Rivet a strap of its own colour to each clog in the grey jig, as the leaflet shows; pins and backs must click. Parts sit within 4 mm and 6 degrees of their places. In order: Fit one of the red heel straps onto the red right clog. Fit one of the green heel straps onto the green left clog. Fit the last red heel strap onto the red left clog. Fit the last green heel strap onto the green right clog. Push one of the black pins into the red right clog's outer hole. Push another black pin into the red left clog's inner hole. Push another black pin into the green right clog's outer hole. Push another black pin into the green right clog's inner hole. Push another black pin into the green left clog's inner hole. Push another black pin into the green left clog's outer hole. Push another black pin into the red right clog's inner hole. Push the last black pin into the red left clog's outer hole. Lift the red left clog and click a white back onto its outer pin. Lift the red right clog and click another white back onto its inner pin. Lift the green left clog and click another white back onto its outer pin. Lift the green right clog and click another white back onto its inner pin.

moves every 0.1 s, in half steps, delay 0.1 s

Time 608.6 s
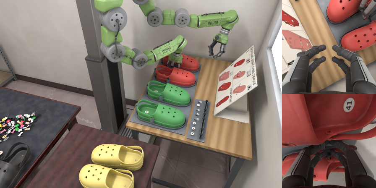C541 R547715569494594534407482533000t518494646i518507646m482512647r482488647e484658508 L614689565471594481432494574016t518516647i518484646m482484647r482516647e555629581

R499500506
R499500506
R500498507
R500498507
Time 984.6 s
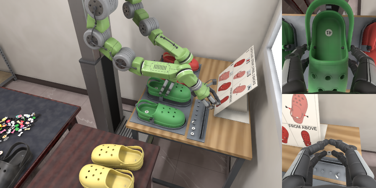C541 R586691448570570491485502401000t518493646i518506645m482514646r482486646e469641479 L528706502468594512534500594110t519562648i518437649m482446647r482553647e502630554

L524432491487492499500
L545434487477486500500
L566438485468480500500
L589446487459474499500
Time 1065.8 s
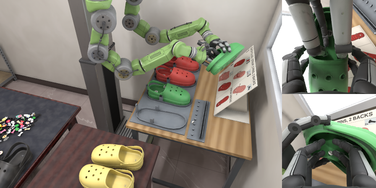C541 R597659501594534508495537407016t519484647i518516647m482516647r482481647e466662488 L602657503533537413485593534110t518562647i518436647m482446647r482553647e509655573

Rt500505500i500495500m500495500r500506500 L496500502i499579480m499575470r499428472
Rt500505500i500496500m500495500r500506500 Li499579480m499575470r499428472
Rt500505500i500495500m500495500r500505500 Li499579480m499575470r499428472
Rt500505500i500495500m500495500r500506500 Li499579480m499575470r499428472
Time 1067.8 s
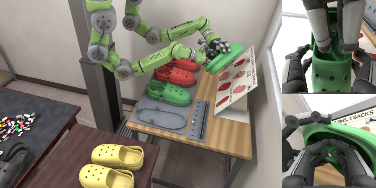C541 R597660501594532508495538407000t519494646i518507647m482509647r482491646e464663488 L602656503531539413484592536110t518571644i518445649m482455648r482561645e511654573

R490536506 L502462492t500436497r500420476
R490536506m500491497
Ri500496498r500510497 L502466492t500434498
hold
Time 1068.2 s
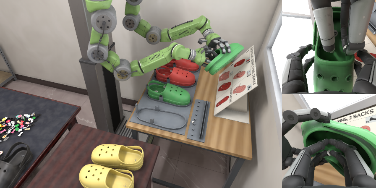C541 R597661502595532508495539408000t519494646i518507647m482510647r482489648e464663488 L602655503531539413485592536110t518576642i518450649m482459648r482566643e511654573

Lt500433499
Rt500503498 Lm500559472
Lr500416478
hold
Rr500511496
Rt500503499
hold
hold
Rt500503499
hold
Ri500497498
hold
hold
hold
hold
Rt500502499
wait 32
R494528503
R494524503
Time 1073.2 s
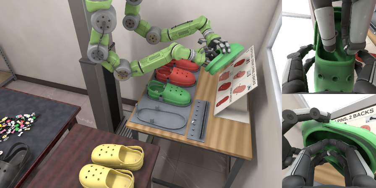C541 R597661502594532508495539408000t519494646i518507646m482509647r482488648e464663488 L602655503531539413485592536110t518577641i518451649m482460648r482567643e511654573

R495518501
R495512501 L501470494
R496508500i500496499
R497504501
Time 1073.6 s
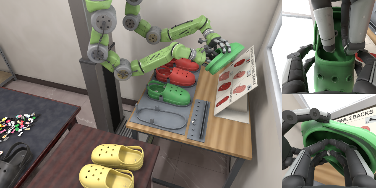C541 R597660501594532508495538408000t519494646i518507646m482509647r482488648e464663488 L603654502531538413485592535110t518577641i518450649m482460648r482567643e511654573

R498500499
R498498499
R499494497 Lm500560471
R499490497 Li500568476
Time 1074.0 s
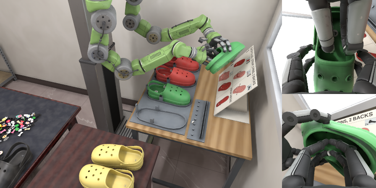C541 R597658501594534508495538408000t519494646i518507646m482509647r482489648e466662488 L603652502532538413485593535110t518576641i518450649m482460648r482566643e512653573

R498488496
R499486497
R500482496
R500482496
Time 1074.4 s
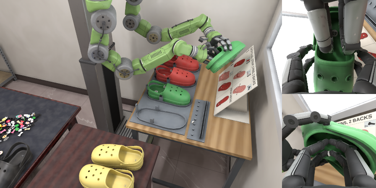C541 R598656500594534508495537407000t519494646i518507646m482508647r482490648e467661488 L603650502532537413485593534110t518575642i518449649m482459648r482566643e512653573

R499486497
R498488499
R498490499 Lt500435499i500570475m500562470
hold
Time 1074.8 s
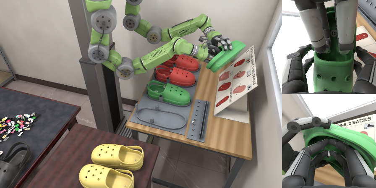C541 R598654500594534508494538408000t519494646i518507646m482508647r482491647e468660488 L603650502532537413485593533110t518574642i518449649m482458648r482565643e512653573

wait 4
Lr500419478
hold
R495500501
R494502503
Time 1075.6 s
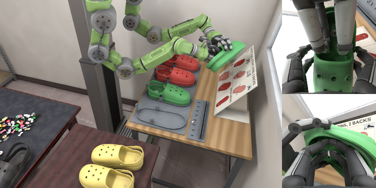C541 R598653500594534508494538408000t519494646i518507646m482508647r482491647e468660488 L603650502532536412484593533110t518574642i518448649m482458648r482565643e512653573

R489502503
R485502503496500502500
R476500502
R468498503
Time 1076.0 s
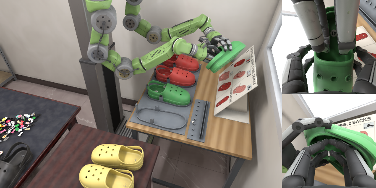C541 R597654500594534508494537407000t519494646i518507646m482508647r482491647e466661488 L603651502532537413485593534110t518574642i518449649m482458648r482565643e512653573

R460494502
R450490503
R438484503
R429484503500498500500
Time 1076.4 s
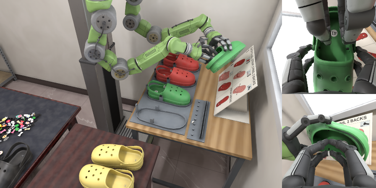C541 R589653501593535508494536407000t519494646i518507646m482508647r482491647e459661487 L603651502532537413485593534110t518574642i518449649m482458648r482565643e512653573

R423492497497496505500i500497498
R418504490494494510500
R422526476486490520500
R426552464480486527500i500497499
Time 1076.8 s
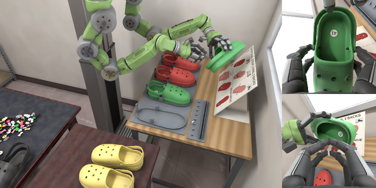C541 R573651500592538509495534406000t519494646i518507646m482508647r482491647e446660486 L603651502532537413485593534110t518574642i518449649m482458648r482565643e512653573

R432576454472480537500 Lt500436499
R436594447468474544500
R438602443466468547500
R438606443468466548500
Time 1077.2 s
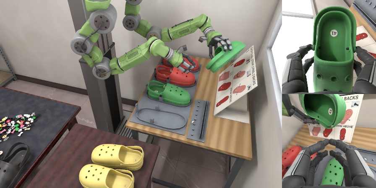C541 R558667491578561512503515401000t519494646i518507646m482508647r482491647e438658487 L603651502532537413485593534110t518574642i518449649m482458648r482565643e512653573

R441606443469466546500
R443602442471464546500
R446600434473460547500
R447594428475458543500
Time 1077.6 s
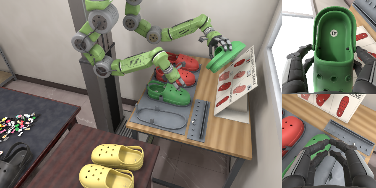C541 R544690478550586511527497404000t519494646i518507646m482508647r482491647e441657488 L603651502532537413485593534110t518574642i518449649m482458648r482565643e512653573

R450588423480458542500
R457578422485462538500
R468564431488470528500
R478554446493478519500
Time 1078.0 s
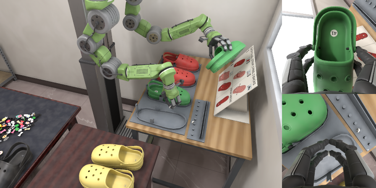C541 R534709462519598509556497417000t519494646i518507646m482508647r482491647e451659486 L603651502532537413485593534110t518574642i518449649m482458648r482565643e512653573

R487540467496488511500i500496499
R493526484497494505500
R498512496
hold
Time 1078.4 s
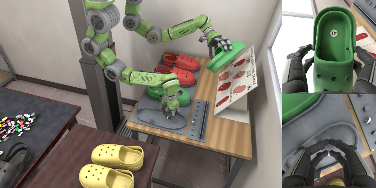C541 R530719454508599507565500424000t519494646i518507646m482508647r482491647e456660483 L603651502532537413485593534110t518574642i518449649m482458648r482565643e512653573

hold
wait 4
R499498502
hold
hold
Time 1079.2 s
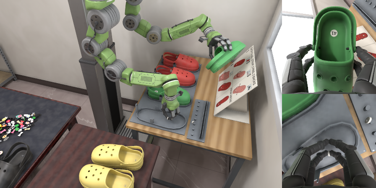C541 R531719454508599507565500424000t519494646i518507646m482508647r482491647e456660483 L603651502532537413485593534110t518574642i518449649m482458648r482565643e512653573

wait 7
Li501571475
hold
hold
hold
hold
Li501571475
Li501571475
Li501571475
Li501571475
Li501571475
Li501571475
Li501571475
Li501571475
Li501571475r501419478
Li501571475r501419478
Li501571475r501419478
Li501571475r501419478
Li501571475r501419478
Li501571475r501419478
Ri500497498 Li501571475r501419478
Lt500437499i501571475r501419478
Li501571475r501419478
Li501571475m501563470
Li501571475m501563470r501420478
Li501571475m501563470r501420478
Li501571475m501563470r501420478
Li501571475m501563470r501420478
Li501571475m501563470
Li501571475m501563470
Li501571475m501563470
Li501571475m501563470
Li501571475m501563470r501420479
Li501571475m501563470r501420479
Li501571475m501563470r501420479
Li501571475m501563470r501420479
Li501571475m501563470r501420479
Li501571475m501563470r501420479
R497500501 Li501571475m501563470r501420479
R497504501 Li501571475m501563470r501420479
R500508500 Li501571475m501563470r501420479
R500510500i500496499 Li501571475m501563470r501420479
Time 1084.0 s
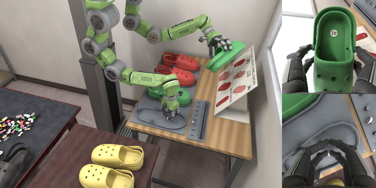C541 R530720454508599507566500424000t519494646i518507646m482508647r482491647e456660483 L603651502532537413485593534110t518574642i518449649m482458648r482565643e512653573

R497510501 Li501571475m501563470r501420479
R497508501 Li501571475m501563470r501420479
R500506500 Li501571475m501563470r501420479
R500504500 Li501571475m501563470r501420479
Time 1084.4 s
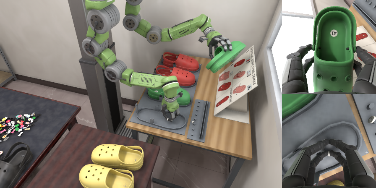C541 R531722454508599507565500424000t519494646i518507646m482508647r482491647e456661483 L603651502532537413485593534110t518574642i518449649m482458648r482565643e512653573

Li501571475m501563470r501420479
Li501571475m501563470r501420479
Li501571475m501563470r501420479
Li501571475m501563470r501420479
Li501571475m501563471r501420479
Li501571475m501563471r501420479
Li501571475m501563470r501420479
Li501571475m501563470r501420479
Lt500437500i501571475m501563470r501420479
R497500501 Li501572475m501563470r501420479
Li501571475m501563470r501420479
Ri500497499 Li501571475m501563470r501420479
Rt500497499i500502499m500498498r500503498 Li501571475m501563470r501420479
Rt500490500i500509500m500505499r500495499 Li501572475m501563470r501420479
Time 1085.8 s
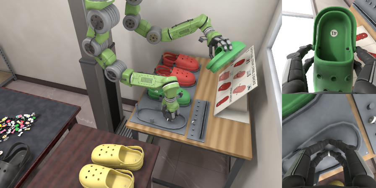C541 R531722454508599507565500424000t519494646i518507646m482508647r482491647e456661483 L603651502532537413485593534110t518574642i518449649m482458648r482565643e512653573

Rt500486501i500513501m500510500r500491500 Li501572475m501563470r501420479
Rt500489501m500510500r500490500 Li501572475m501563470r501420479
Li501572475m501563470r501420479
Rt500499500i500502500r500495500 Li501572475m501563470r501420479
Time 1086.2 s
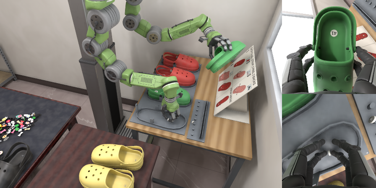C541 R531723454508599507565500424020t519481647i518517647m482515646r482485646e456661483 L603651502532537413485593534110t518574642i518449649m482458648r482565643e512653573

Rm500501500r500498500 Li501572475m501563470r501420479
R499498502t500501500 Li501572475m501563470r501420479
R499494502r500501500 Li501572475m501563470r501420479
R497488501 Li501572475m501563470r501420479
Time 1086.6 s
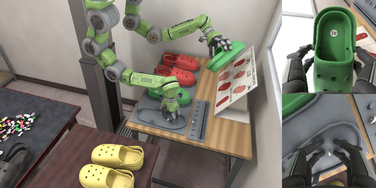C541 R531722454508599507565500424023t519481647i518519647m482518646r482481646e456661483 L603651502532537413485593534110t518574642i518449649m482458648r482565643e512653573

R497486501500494500500t500501500i500499500 Li501572475m501563470r501420479
R497488501500484500500 Li501572475m501563470r501420479
R495492504500464500500 Li501572475m501563470r501420479
R493494505500446500500 Li501572475m501563470r501420479
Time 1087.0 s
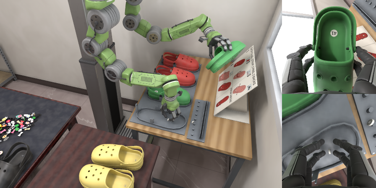C541 R530720454507599507572500430021t519482647i518518647m482518646r482482646e456661483 L603651502532537413485593534110t518574642i518449649m482458648r482565643e512653573

R490496506500436500500 Li501572475m501563470r501420479
R491498504500432500500 Li501572475m501563470r501420479
R491498504500430500500 Li501572475m501563470r501420479
R489498503500428500500 Li501572475m501563470r501420479
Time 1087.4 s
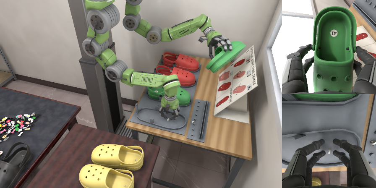C541 R529720455503599510596500471021t519482647i518518647m482518646r482482646e457661483 L603651502532537413485593534110t518574642i518449649m482458648r482565643e512653573

R487498502500428500500 Li501572475m501563470r501420479
R488498500500430500500 Li501572475m501563470r501420479
R489498498500430500500 Li501572475m501563470r501420479
R490498497500430500500 Li501572475m501563470r501420479
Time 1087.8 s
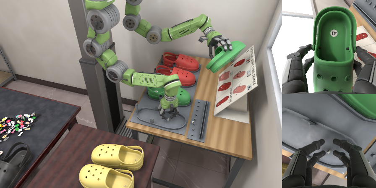C541 R526719455498599510597500524020t519482647i518518647m482518646r482482646e458662482 L603651502532537413485593534110t518574642i518449649m482458648r482565643e512653573

R489498496500430500500 Li501572475m501563470r501420479
R490498497500432500500e505512499 Li501572475m501563470r501420479e503498499
R493498496500446500500 Li501572475m501563470r501420479
R495498497499462502500 Li501572475m501563470r501420479
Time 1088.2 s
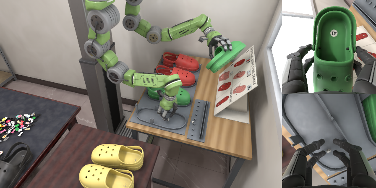C541 R524719454493599508574499568020t519482647i518518647m482518646r482482646e459663482 L603651502532537413485593534110t518574642i518449649m482458648r482565643e512653573

R497498498500482500500 Li501572475m501563470r501420479
R497500501500494500500 Li501572475m501563470r501420479
Lt500438500i501572475m501563470r501420479
Li501572475m501563470r501420479
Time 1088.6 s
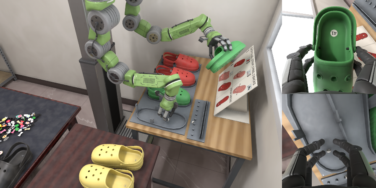C541 R524719454492599507564500577020t519482647i518518647m482518646r482482646e459664482 L603651502532537413485593534110t518574642i518449649m482458648r482565643e512653573

Li501572474m501563470r501420479
Li501572474m501563470r501420479
Li501572475m501563470r501420479
Li501572475m501563470r501420479
Li501572474m501563470r501420479
Li501572474m501563470r501420479
Li501572474m501563470r501420479
Li501572474m501563470r501420479
Li501572474m501563470r501420479
Li501572474m501563470r501421479
Li501572474m501563470r501421479
Li501572474m501563470r501421479
Li501572474m501563470r501421479
Li501572474m501563470r501421479
Li501572474m501563470r501421479
Li501572474m501563470r501421479
Li501572474m501563470r501421479
Li501572474m501563470r501421479
Li501572474m501563470r501421479
Li501572474m501563470r501421479
Li501572474m501563470r501421479
Li501572474m501563470r501421479
Li501572474m501563470r501421479
Li501572474m501563470r501421479
Li501572474m501563470r501421479
Li501572474m501563470r501421479
Li501572474m501563470r501421479
Li501572474m501563470r501421479
Li501572474m501563470r501421479
Li501572474m501563470r501421479
Li501572474m501563470r501421479
Li501572474m501563470r501421479
Li501572474m501563470r501421479
Li501572474m501563470r501421479
Li501572474m501563470r501421479
Li501572474m501563470r501421479
Li501572474m501563470r501421479
Li501572474m501563470r501421479
Li501572474m501563470r501421479
Li501572474m501563470r501421479
Li501572474m501563470r501421479
Li501572474m501563470r501421479
Li501572474m501563470r501421479
Li501572474m501563470r501421479
Li501572474m501563470r501421479
R497500501498498499500 Li501572474m501563470r501421479
R496504500496492495500 Li501572474m501563470r501421479
R494508499495488493500 Li501572474m501563470r501421479
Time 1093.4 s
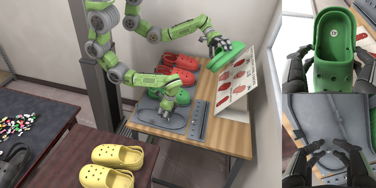C541 R524719454493600506564500577020t519482647i518518647m482518646r482482646e459664482 L603651502532537413485593534110t518574642i518449649m482458648r482565643e512653573

R494510499495486493500 Li501572474m501563470r501421479
R494512499496488495500 Li501572474m501563470r501421479
R497510501498494496500 Li501572474m501563470r501421479
R499506502 Li501572474m501563470r501421479
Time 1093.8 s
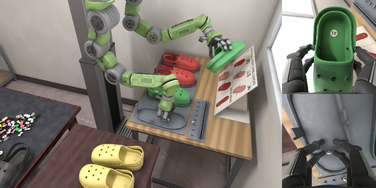C541 R523722453496600502556500583020t519482647i518518647m482518646r482482646e455666483 L603651502532537413485593534110t518574642i518449649m482458648r482565643e512653573

R497504501 Li501572474m501563470r501421479
Li501572474m501563470r501421479
Li501572474m501563470r501421479
R499500502 Li501572474m501563470r501421479
Li501572474m501563470r501421479
Li501572474m501563470r501421479
Li501572474m501563470r501421479
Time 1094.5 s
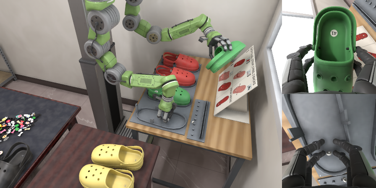C541 R523723453497600502556500583020t519482647i518518647m482518646r482482646e455666484 L603651502532537413485593534110t518574642i518449649m482458648r482565643e512653573

Li501572474m501563470r501421479
Li501572474m501563470r501421479
Li501572474m501563470r501421479
Li501572474m501563470r501421479
Li501572474m501563470r501421479
Li501572474m501563470r501421479
Li501572474m501563470r501421479
Li501572474m501563470r501421479
Li501572474m501563470r501421479
Li501572474m501563470r501421479
Lt500439500i501572474m501563470r501421479
Li501572474m501563470r501421479
Li501572474m501563470r501421479
Li502572474m501563470r501421479
Li502572474m501563470r501421479
Li502572474m501563470r501421479
Li502572474m501563470r501421479
Li502573474m501563470r501421479
Li502573474m501563470r501421479
Li502573474m501563470r501421479
Li502573474m501563470r501421479
Li502573474m501563470r501421479
Li502573474m501563470r501421479
R496498500 Li502573474m501563470r501421479
Rt500502500i500498500m500498500r500501500 Li502573474m501563470r501421479
Rt500505500i500495500m500495500r500504500 Li502573474m501563470r501421479
Rt500505500i500495500 Li502573474m501563470r501421479
Rt500505500i500495500m500495500r500504500 Li502573474m501563470r501422479
